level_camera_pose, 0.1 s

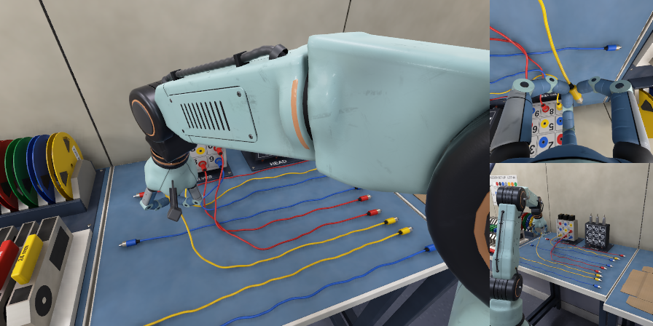R -154 382 359, -20 95 22, -94 -25 23, 9, tips 0 -12 131, 11 11 133, -10 -2 130. Base. Head -18 38. Camera 488, 0 62 79, 100 0 0
R462596340480595522406475523009t500500500i500500500m500500500 B500500500 E500500

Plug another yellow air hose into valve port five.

R466594349481593530415469543000t500503499i492491494m508503497
